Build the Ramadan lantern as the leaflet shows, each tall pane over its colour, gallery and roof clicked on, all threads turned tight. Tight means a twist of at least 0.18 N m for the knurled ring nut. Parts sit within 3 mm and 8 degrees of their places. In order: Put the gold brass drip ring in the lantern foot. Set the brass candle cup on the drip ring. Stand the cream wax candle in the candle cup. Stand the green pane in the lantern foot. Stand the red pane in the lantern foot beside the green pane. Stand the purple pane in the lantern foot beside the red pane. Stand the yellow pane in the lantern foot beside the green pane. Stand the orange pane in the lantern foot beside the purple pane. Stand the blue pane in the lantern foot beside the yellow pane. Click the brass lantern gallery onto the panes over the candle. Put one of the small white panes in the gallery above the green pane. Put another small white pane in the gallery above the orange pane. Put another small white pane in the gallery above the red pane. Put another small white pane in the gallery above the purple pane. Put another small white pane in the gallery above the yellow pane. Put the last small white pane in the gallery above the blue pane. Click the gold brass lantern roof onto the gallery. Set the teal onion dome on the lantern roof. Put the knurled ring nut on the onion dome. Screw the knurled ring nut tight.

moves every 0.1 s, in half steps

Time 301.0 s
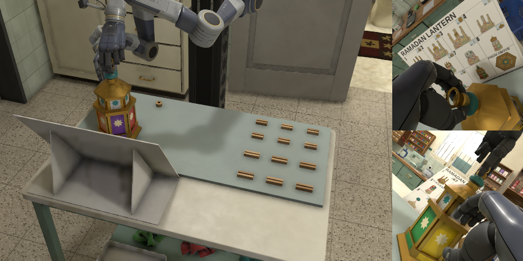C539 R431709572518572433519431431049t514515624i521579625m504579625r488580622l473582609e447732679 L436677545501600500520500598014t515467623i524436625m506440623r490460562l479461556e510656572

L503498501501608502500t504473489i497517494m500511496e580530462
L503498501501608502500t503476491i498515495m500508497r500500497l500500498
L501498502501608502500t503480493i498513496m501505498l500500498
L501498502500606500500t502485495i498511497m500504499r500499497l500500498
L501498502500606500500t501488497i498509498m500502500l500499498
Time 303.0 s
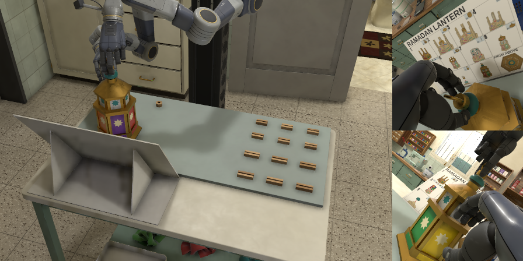C539 R430709572518572433519431431049t514515624i521579625m504579625r488580622l473582609e447732679 L435676545499600501490499599028t515475624i524431626m506431625r490459565l479461558e508655574

L502498503499440498500
L504500502499464498500r500501501l500500501
hold
L506500501500498500500
hold
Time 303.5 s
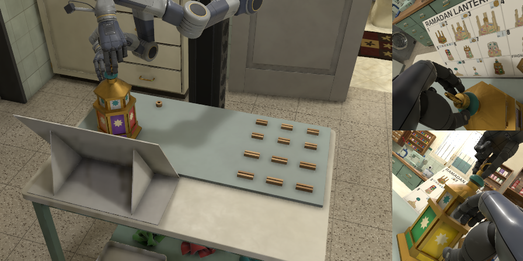C539 R430709572518572433519431431049t514515624i521579625m504579625r488580622l473582609e447732679 L435677545500600500468500595028t515475624i524431626m506431625r490460566l478461560e500652580

hold
L501498502500498500500t500496500i500506500m501504500
L503496501
Lt500496500i500505499m500504500
L504498502500506500500t500501500i500502499m500499500
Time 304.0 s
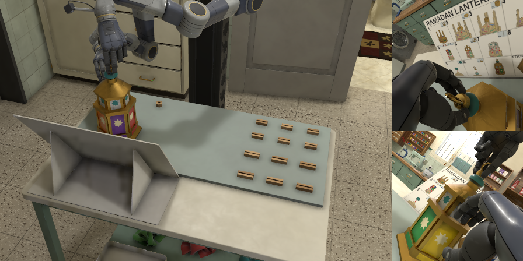C539 R430709572518572433519431431049t514515624i521579625m504579625r488580622l473582609e447732679 L435676545500600500467500594021t515471624i524435625m506435625r490460566l478461560e500652580

L504498502500520500500t501485495i499509497m499506497r500500499l501500499
L504498502500534500500t503471488i497516494m499513494r500500497l501500497e534504475
L503498501500558500500t503471489i497517495
L504498500500580500500t503471488i497517494m500512495r500500497l501500497
L506498499501590502500t502468485i497518493m500513494r500500497l501500498
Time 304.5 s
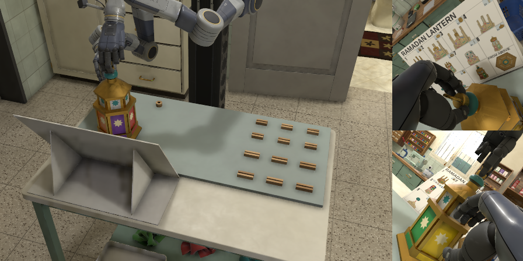C539 R430709572518572433519431431049t514515624i521579625m504579625r488580622l473582609e446732679 L435677545501600500518500598015t517467623i524437625m505438623r490460562l479461556e510655572

L506498499501590502500l500500498
L504498500501590502500t501470486m500512495r500500497l500500498e566524474
L503498498500590500500t500474489i498516494m500511496l500500498
L503498498500592500500t499477491i499514496m500509497r500499497l500499498
L503498498501588502500t499480492i499512496m500508497l500499498
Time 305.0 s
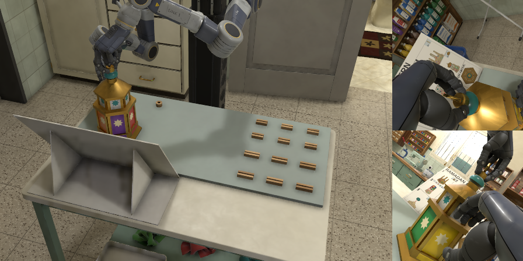C539 R431709572518572433519431431049t514515624i521579625m504579625r488580622l473582609e447732679 L436677545501600500586499551015t517467623i524437625m505437624r490460558l478460553e525662566

L502498499501568502500t498483494i498511497m501507498r500499498
L502498499501544502500t498489496i498507497m501504498
L503498501501514502500t499496499i499502499m500502499r500500501
L503498501500482500500t501500500i500499500m499500500l500500501
L503498501500448500500t500501500i500498500m499498500e503488498
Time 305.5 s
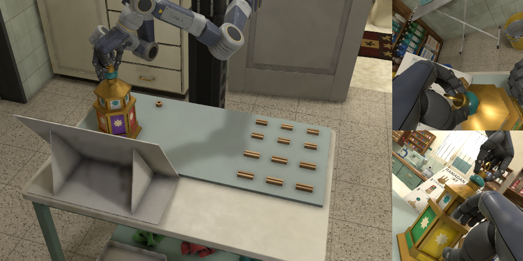C539 R430709572518572433519431431049t514515624i521579625m504579625r488580622l473582609e447732679 L435676545500600500593500538018t517470624i524436625m505436624r490459558l478460552e526664566

L503498501500422500500t500502500i500497500m500497500
L504498502500412500500t500503500i500496500m500496500
L500498504500410500500m500498500
L500498504500408500500t500503500r500500501l500500501
L500498504500412500500t499503500r500501504l501502503e439470526
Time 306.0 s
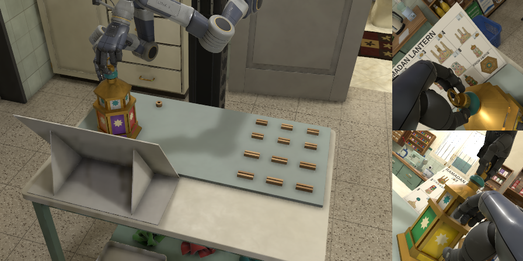C539 R431709572518572433519431431049t514515624i521579625m504579625r488580622l473582609e447732679 L436676545499600500535500594026t516473624i525432625m505433624r490460559l478460553e519659568

L500500504499432498500i499500500m501499501l501502503
L501498502499454498500r500500504l501502503
L503498501500476500500t499501501r500499504l500500502
L504498502500492500500l500500502
Lr500500502
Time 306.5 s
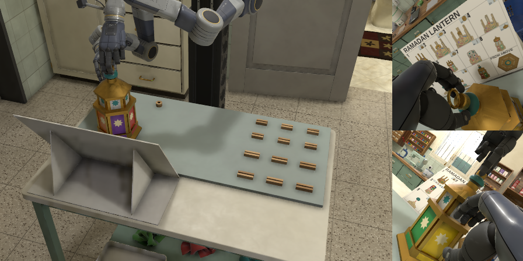C539 R430709572518572433519431431049t514515624i521579625m504579625r488580622l473582609e446732679 L436676545500600500505500600029t515476625i524432625m506431625r490460565l479462558e510655572

Ll500500501
R502500499 Lt500495500i500504500m500504500l500499502
R508500486 L501500502500498500500t500494500i500505500m500505500
R512502474500502500500 L503502501t500494500i500505500m500505500
R512508474 Lt500495498i500502499m500501499
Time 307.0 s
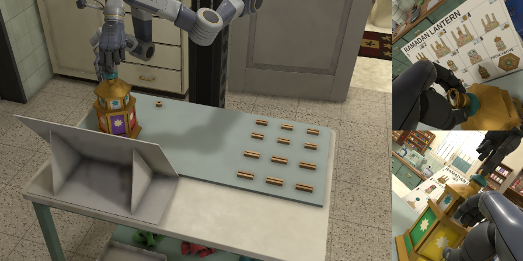C539 R432710568518572433518431430049t514514624i521579625m504579625r488580622l473582609e443732678 L435677545500600500504500600020t515471625i524435626m506436625r490460566l478461560e510655573

R512512481 L504500502500504500500t501486496i499506498m500504498r500499498l501500498
R508514490 L504500502500516500500t501485495i499506498m500505498r500500497
R505516497 L503498501500528500500t502483494i499508497m500506497l501500497
R503516501 L504498500500538500500t502480492i498511496m500509496r500500497l501500497
R503516501m500499501 L504498500500546500500t501477491i498512496m500510496r500500497e538508481
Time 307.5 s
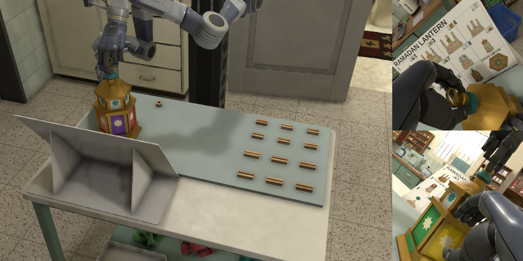C539 R432713566518571432518430431052t514514624i521581625m504582625r488580622l473582609e445732678 L436677545501600500528500596016t517467623i524436625m506437624r491460562l479461556e514657570

R503514498502500499500i500498500 L503498498500550500500t501475490i498513496m499511495r500500497l500500498
R503514498 L502498499500552500500t501471487i498516495m499513494r500500497l500500498
Ri500497500m500496501 L502498499500552500500m499514494l500500498
Ri500496500m500495501 L502498499501552502500t501471487i497517494m500515494r499499497l500499498
Rm500494501 L502496499501552502500t500473488i497515495m500514494l500499498
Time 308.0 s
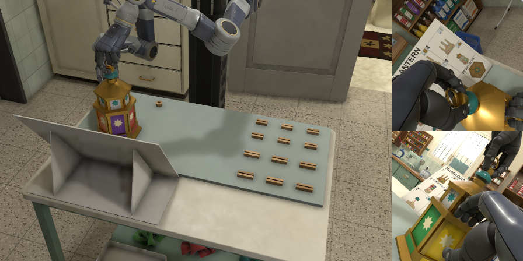C539 R432713566518570431517429432052t514514624i521581625m504582625r488580622l473582609e447732678 L436677545501600500570500572014t517467623i524437625m505438624r490460558l479460553e523661566

Ri500495500 L502498499500550500500t499476490i497513496m500512495
Rm500493501 L502498499500550500500t499479492i498511497m500510496r500499499l500499499e514508496
Ri500495500 L502498499500552500500t499481493i498510497m501508497l500499499
Ri500495500m500493500 L502498499500552500500t498484494i498509497m501507497r500498499
Ri500495500m500492500 L502498499503550501500t498486496i498508498m501506498
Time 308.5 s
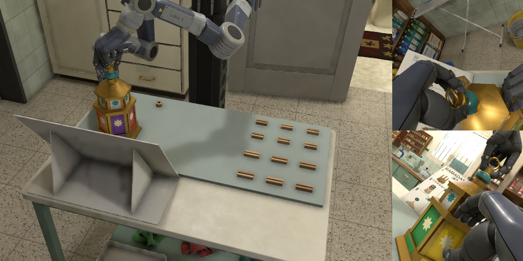C539 R433712566518570431517428432051t514514624i521580626m504582625r488580622l473582609e447732678 L436677545500600499595500531015t516468624i524437625m506437624r490458556l478459551e526664565

L502498499503542501500t498488496i499507498m500505498
Ri500495500 L503498501500530500500t498491497i499505498
Rm500492500 L503498501497506499500t499496499i500502499m500502499e502494499
Ri500495499m501491500 L503498501500480500500t500501500i500499500m500499500e505494497
Ri500495499 L503498501500448500500t500502500i500498500m500498500
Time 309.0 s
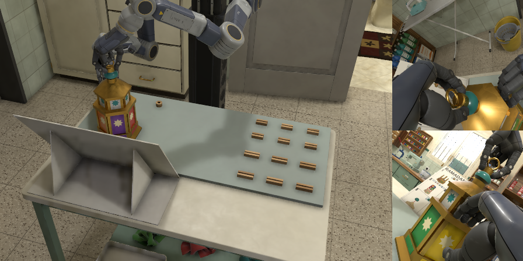C539 R432712566518570431517428432051t514514624i521580625m504581626r488580622l473582609e447732678 L436677545500600500596500526019t516469624i524435625m506435625r490457556l478459551e526664566

L503500501500420500500t500503500i500497500m500497500
Rm500490499 L503500501500408500500t500503500i500497500m500497500e489480502
L501500502500406500500i499498500
Ri500495500 L500500500500406500500t500502500m500500499r500501501
L498498501500410500500t500502500m501500500r500501502l500501504
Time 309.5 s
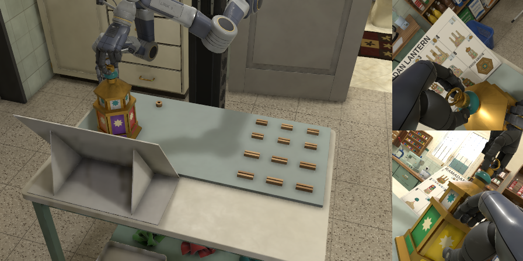C539 R433712566518570431517428432050t514514624i521579625m504581626r488580622l473582609e446732678 L436677545500600500551500586025t516472624i524432625m506432625r490458556l478459551e521659567

Rm500490499 L499500503500430500500t500502500m500500501r500502506l500501503
Rm500489499 L501500502499452498500t500502500m500499501r500501505l501502506e462480519
L502500499499476498500l501501504
Rm501489498 L502498499500492500500r500500502l501501504
Lr500500502l500500502
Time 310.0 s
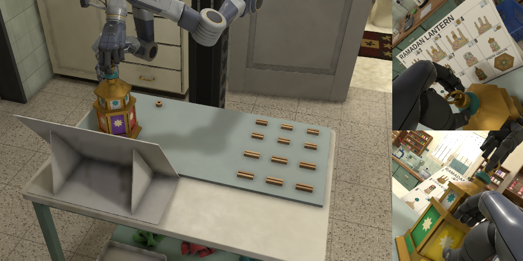C539 R433712566518570431517428432050t514514624i521579625m504581626r488580622l473582609e446732678 L436676545500600500514500599028t515475624i523431625m506431625r490459563l479461558e512655571

Rm501488498 Lr500500502
Lr500500502l500500501
L501500502r500500502
Rm500488498
Ri500496499 L500502500
Rm500487498
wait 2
Ri500497500 L503498501500498500500t500497501i500504500m500505500
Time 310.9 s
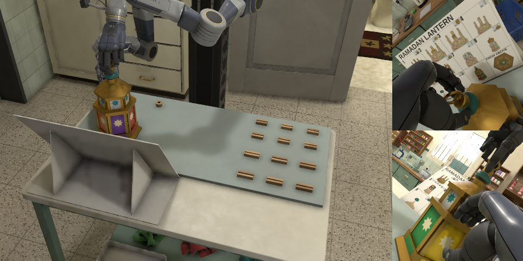C539 R433712566518570431517428432050t514514624i521579625m504581625r488580622l473582609e446732678 L435677545500600500514500599028t515475624i523431625m506431625r490459566l479461560e512655571

hold
Rm501486498 Lt500496500i500504500m500505500
L500500500500504500500t500496499i500502500m500502499
L500500500500514500500t501484495i499508498m500507497r500500498l500500498
Ri499497501 L503500501500526500500t503473489i498514495m499512494r500500497l501500497
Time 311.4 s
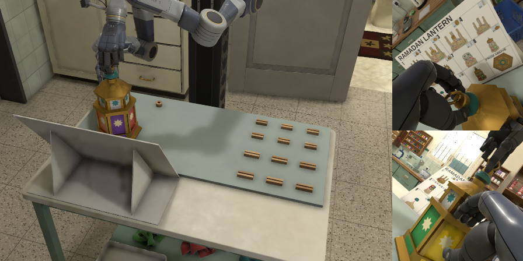C539 R432712566518570431517428432050t514514624i521579625m504581625r488580622l473582609e446732678 L435677545501600500518500598019t516470624i523435625m506437625r490459565l478461559e513656571

L503498501500538500500t503470487i498516494m499514493
Rm500485497 L502498499500546500500t502473490i498515495m500513495r500500497l501499497
L502498499501548502500t500480493i498512496m501510496r500500497
L502498499501550502500t499477491i498512496m500511495l500500498e534510486
Ri500497499 L502498499500550500500t498480493i498511497m500510496r500500497l500500498
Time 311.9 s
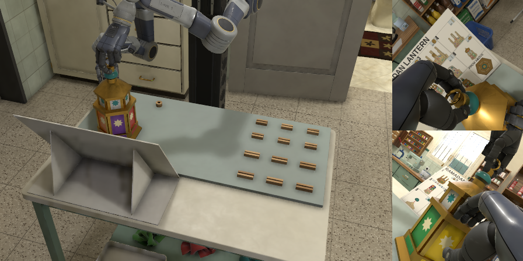C539 R433712566518570431517428432050t514514624i520579626m504580625r488580622l473582609e446732678 L436677545500600500556500583015t518468624i523436625m506438624r490460561l479460555e521659567

Rm501485497 L502498499500548500500t497485495i499508498m500507498l500500498
L502498499501540502500t497484495i499509498r500499497l500499498
Ri501497500 L502498499501530502500t497490497i499506498m500504498
Rm501484497 L500498500500508500500t499496499i500502499m500502499r500500501l500500501
L501500502500484500500t500500499i500499500m500499500
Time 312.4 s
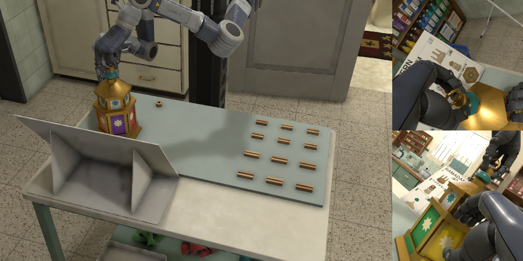C539 R433712566518570431517428432050t514514624i521579625m504580625r488580622l473582609e446732678 L435677545500600500578500562017t518469624i524436625m506438625r490459558l479459553e525662566

L501500502500456500500t500501500i500497500m500498500
L501500502500434500500t500502500i499496500m500497500e469478510
Ri500498500 L501498502500426500500t500503500i499496500m500497500
L501498502500428500500i500498500
L501500502499442498500t500503500i500501500m500498500r500500501l500501501
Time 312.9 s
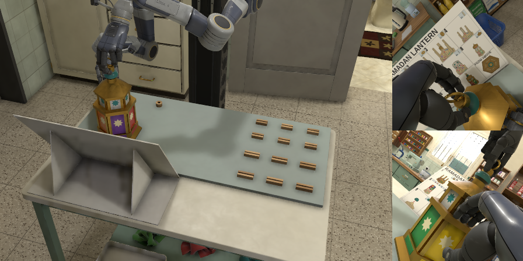C539 R432712566518570431517428432050t514514624i521579625m504580625r488580622l473582609e447732678 L436677545500600500533500595025t518473624i523431625m506434625r490459559l478460554e517657569

Rm500483497 L501500502499460498500t499502500i500501500m500498500r500500503l500500502
L503500501500480500500t498502500r500500504l500500502
Ri499498500m500483496
L502500499i501499500l500500502
Lr500500502
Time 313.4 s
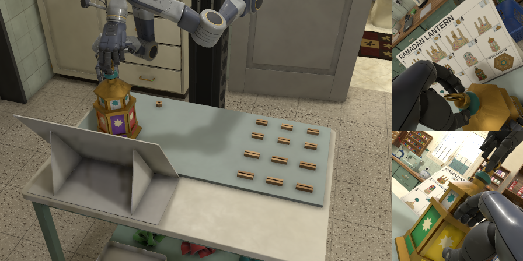C539 R433712566518570431517428432050t514514624i521579625m504580625r488580622l473582609e447732678 L436676545500600500514500599028t516475624i523432625m506432625r491459563l478460556e512656571

Rm501483496 Ll500500502
Lr500500502
Lt499493500i500508500m500508500l501501502
Ri501498500m501482496 L500500500t499499500i500501500m500501500
L500500500500498500500t500492499i499504499m500504499r500500499l501500500
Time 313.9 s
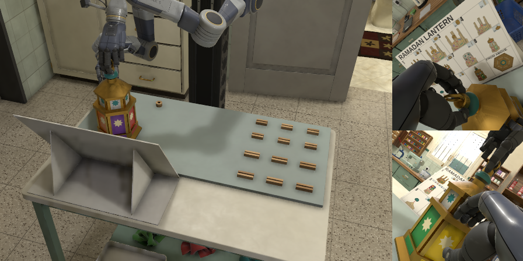C539 R433712566518570431517428432050t514514624i521579625m504580625r488580622l473582609e446732678 L435677545500600500514500599022t515472624i524435625m506435625r491460566l479461559e512656571

Lt500497500i500505500m500505500r500500501l500500501
Ri500499500 Lt500502500i500504500m500504500
Rm500482496 Li500498500m500504500
Lt501494499i499502499m500501499r499500499l500500499
Lt501485496i499506498m500505497r500500497l500500497
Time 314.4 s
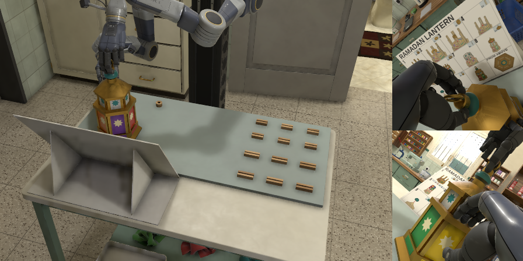C539 R433712566518570431517428432050t514514624i521579625m504580625r488580622l473582609e446732678 L435677545500600500514500599018t515471624i524437625m506439625r490460566l479461559e512656571

L501500502500506500500t502481495i499509498m500507497r500500497l501500497e505496497
L501502502500514500500t501487496i499507498m500506497r500500497l501499497e516500492
Rm501481496 L500502500500524500500t501488497r500500497l501499497
L500502500500532500500r500500497
L500500500500536500500t500487496i499508498r500500497l500500498
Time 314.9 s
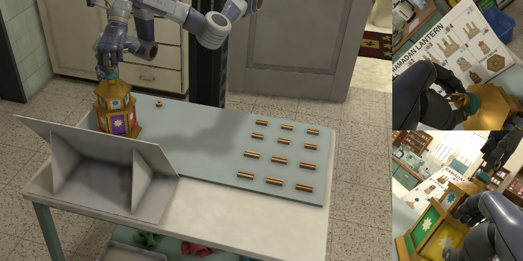C539 R433712566518570431517428432050t514514624i521579625m504580625r488580622l473582609e446732678 L436677545500600499533501594015t516469624i524437625m506441624r490460561l479460555e516657569

L498500501500538500500t500485495i499509497m500506498r500500497l500500498
L498500501500538500500t500482494i498510497l500500498
L498500501500538500500i498511497m500506498r500499497l500499498
L499500503500538500500
L499500503501538502500l500499499e525508491
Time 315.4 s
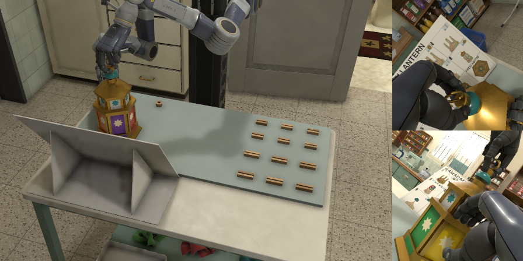C539 R433712566518570431517428432050t514514624i521579625m504580625r488580622l473582609e446732678 L436677544500600499564501577014t518468624i523436625m506442624r491459557l479459552e522660567

L497500502503538501500i499512496r499499499l500499499
L498500504502538499500
L498500504500536500500t496482494m500503499r499499499
L498500504500532500500
Ri500500499 L498500504500526500500
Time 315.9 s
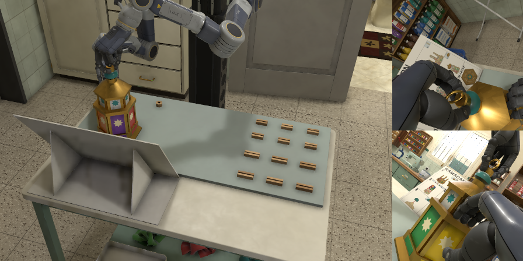C539 R433712566518570431517428432050t514514624i521579625m504580625r488580622l473582609e447732678 L436677544500600499584500554014t519469624i523436625m506443624r490458556l478458551e526662565

L499500506500520500500t494482494r500499500
L499500506502514499500
hold
Ri500500501
hold
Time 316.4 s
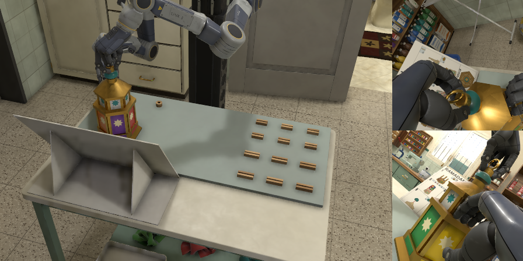C539 R433712566518570431517428432050t514514624i521580625m504580625r488580622l473582609e447732678 L436677544500600499588500547014t518468624i523436626m506443624r490457556l478458551e527663565

Lt493482493m500502499
L497500507500506500500
Rm501481495 L497500507500516500500
L498500504502520499500
L498500504502520499500
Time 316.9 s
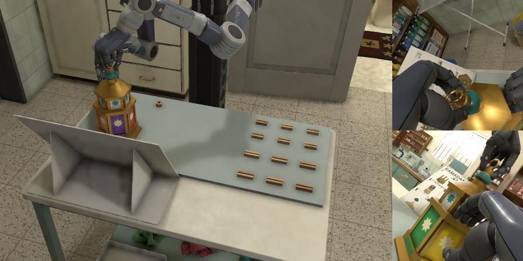C539 R433712566518570430517428432050t514514624i521580625m504580625r488580622l473582609e447732678 L436677544500600499592500540014t517468624i523435626m506443624r490457556l478458551e527663565

L499500506500514500500
hold
Lt493482494m500501500
hold
Ri500499500
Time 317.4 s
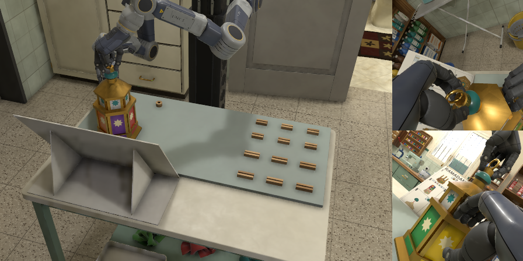C539 R433712566518570431517428432050t514514624i521580625m504579625r488580622l473582609e447732678 L436677544500600499594501535014t516468624i523435626m506443624r490457556l478458551e527664565

L499500506502508499500
Rm500481496 L499502506502516499500
L499502506502520499500
Ri499499500 L497500507500520500500
Rm501482496 L497502507500514500500t502486495i498518494m500503499
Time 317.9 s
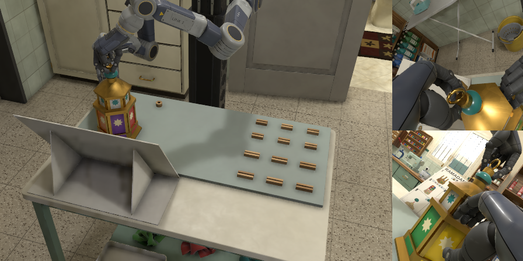C539 R433712566518570430518428433049t514514624i521579625m504579625r488580622l473582609e447732678 L435677544499600499597501522005t506461621i524437625m506444624r490457556l478458551e526664565

Lt506490497i498517495m500507497
Lt507490498
Rm501483497 L502502508501502497500t508490497
Ri501500500 L502502508t508489497
Li497514495m500501499
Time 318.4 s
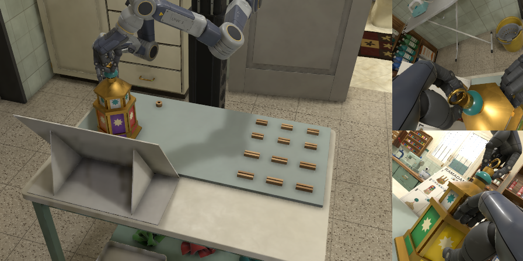C539 R433712566518570430517428433049t514514624i521579625m504579625r488580622l473582609e447732678 L435677544499600498598501521003t507462622i524438626m506448622r490457556l478458551e526664566

L502502508503494498500t508491497
L504502507503480498500t509491498e503494498
Rm500484497 L502502508502468499500t505496499i499507498m500501500e505492497
L501500506499460498500t500501500i501500500
Rm500484498 L501500506500462500500t500502500i501498500m500499500
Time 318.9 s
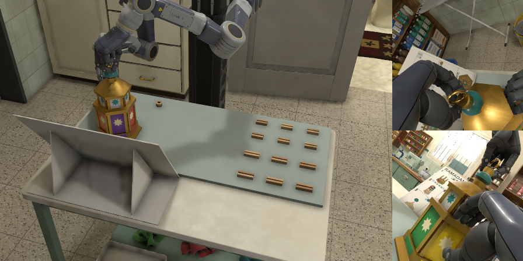C539 R433712566518570430517428433049t514514624i521579625m504579625r488580622l473582609e447732678 L435677544500600499590501544004t505461621i524437626m506448623r490457556l478458551e527663565

L501500506502474499500t501504501i500497500m500497500
Rm501484498 L501500506502484499500t502505501i500496500m500496500
Ri500500499m501484497 Lt504509501i500493499m500489500r500501502l500501501
Rm501484497 Lt507513502i500492500m500485501r500502504l500500503
Lt509513502i500497500m500485501r500501503l500501503
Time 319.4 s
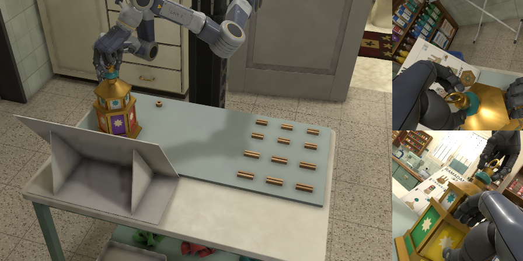C539 R433712566518570430517428433050t514514624i521579625m504580626r488580622l473582609e447732678 L435676545500600500585501553029t511474624i524428625m506432624r490459559l478459553e527662565

Ri500500501 Lt506506501r500501506l501502506
Lt503499500i500503500m500500501r500501507l501502506
L501500497500490500500t501492499m500502500r500501505
L502500499499478498500t500497500m500501501
Rm500483496 L501500502499452498500t500498500i499502500m500501500
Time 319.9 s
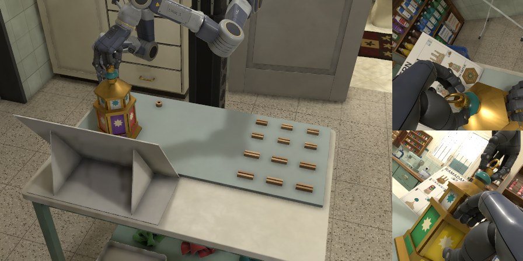C539 R433712566518570430517428433050t514514624i521580626m504580626r488580622l473582609e446732678 L436677545501600500578500563029t516474624i524431625m506428625r490460566l479461559e526662565

L500500500500428500500t500491498i499506499m500505499r500500498l500500498e466476509
L500500500500418500500t499500500i500501500m500501500r500500501l501500500
L500500500500418500500t499503501i500498500m500501501r500500501l500500501
Rm501484496 L498500501500434500500t500505501l500500501
Ri499499499m501484495 L498500501499454498500t501503501e467480518
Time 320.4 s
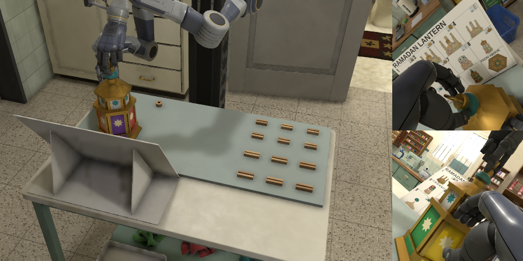C539 R433712566518570431518428433050t514514624i521580626m504580626r488580622l473582609e446732678 L435677545500600500521500598029t514475624i523431625m506431626r490460566l479461560e514656570

L501500502499476498500t501501500
Rm501483496 L503498501500492500500
hold
hold
L501500502t500497500i500503500m500504500
Ri500498501 L502500503t500489500i500511500m500506500
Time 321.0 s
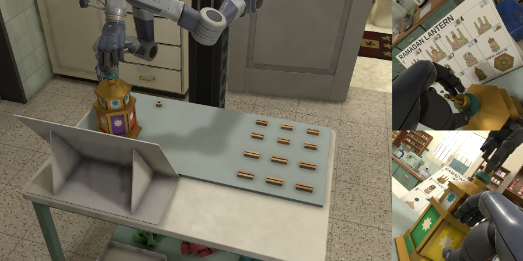C539 R433712566518570431517428432050t514514624i520580625m504580625r488580622l473582609e446732678 L435677545501600500514500599028t515475624i523432625m506432626r490460566l478461560e512654571

Lm500506500
Rm500482497 Lt500496500i500501500m500506500
Ri501498500 Lt500496499i499505499m500503499
Lt501488496i499509497m500506497r500500498l500500498
Lt501483495i498512497m500507496r500500497l501500497
Lt501482494i498512496m500508496r500500497
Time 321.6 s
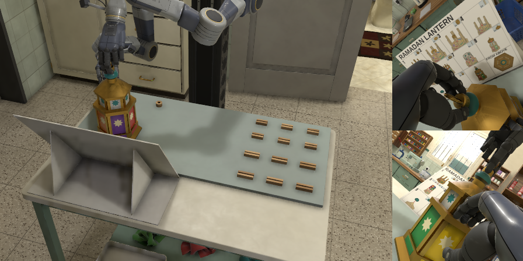C539 R433712566518570431518428432050t514514624i521579626m504580625r488580622l473582609e446732678 L435677545501600500514500599017t515469625i524437626m506437625r490460564l479461558e512654571

L501502502498508501500t501485495i498510497m499507497r500500497l501499497
Rm501482496 L501502502498518501500r500500497
L503502501500526500500r500500497l500500498
L502502499502530499500t501483495i498510497m500508497r500500497l500500498
Ri500498499 L502500499500532500500t501482494i498512496m500509496l500500498
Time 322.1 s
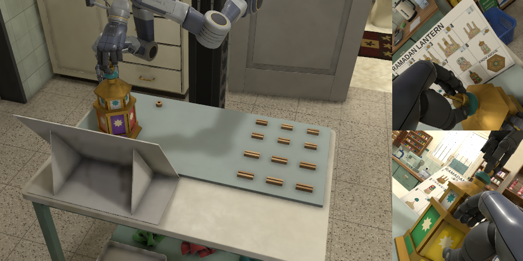C539 R433712566518570431517428432050t514514624i521579626m504580625r488580622l473582609e446732678 L435677545500600499531500595015t517468624i524437626m505437625r490460560l479460554e516656569

Rm500481496 L502500499500532500500t500480493m500510496r500499497l500499498
L502502499500532500500i498512496l500499498
L502500499501532502500t497480493m501508497
L502500499501532502500r500499499l500499499
Ri499499500 L502502499500532500500
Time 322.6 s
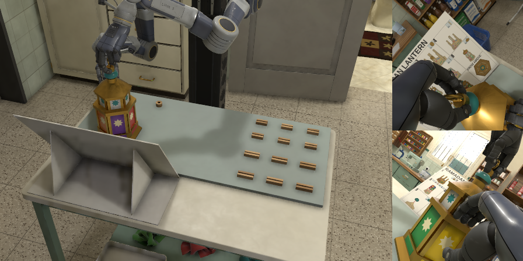C539 R433712566518570431518428432050t514514624i521579625m504580625r488580622l473582609e446732678 L435677545500600499558501581014t521468624i524438626m506439624r490459557l478459551e522660567

L500502500500530500500t493480492r500499499e517504494
L500502500500526500500
Ri500499501 L500502500500520500500t490480493m500506498r499498499
L500502500500514500500
L502502499500508500500t488480493
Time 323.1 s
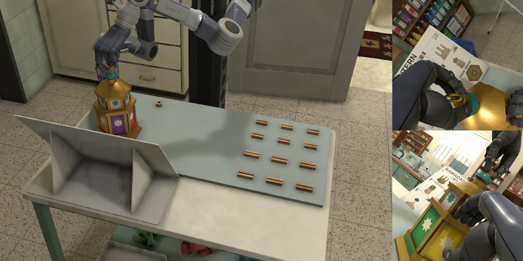C539 R433712566518570431518428432050t514514624i521579626m504580625r488580622l473582609e446732678 L435677545500600499573501568013t523468624i524438626m506440624r490457556l478458551e525661566

hold
L502502499t487480492
Rm501481495
L502502499502502499500
Ri501499500 L502502499502510499500
L502502499500520500500
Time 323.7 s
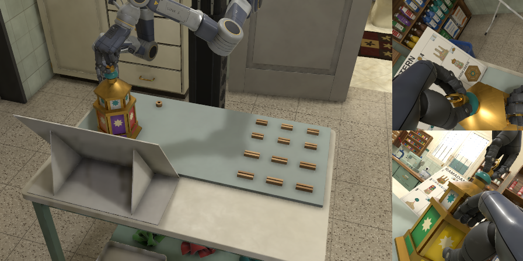C539 R433712566518570431518428432050t514514624i521579626m504580625r488580622l473582609e446732678 L435677545500600500576500565013t522467624i524438626m506440624r489457556l478458551e525661566

Rm501480495 L502502499500520500500
Ri500499499 L502502499500516500500
L502502499500510500500
hold
hold
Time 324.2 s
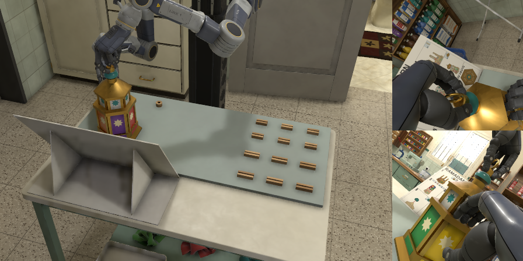C539 R433712566518570431517428432050t514514624i521579625m504580625r488580622l473582609e446732678 L435677545500600499583500556014t523468624i524437626m506440624r489457556l478458551e526662565

L502502499500512500500
L502502499500522500500
L500502500500522500500
Ri499499501 L499500503500518500500t491480492m501503499
L499500503
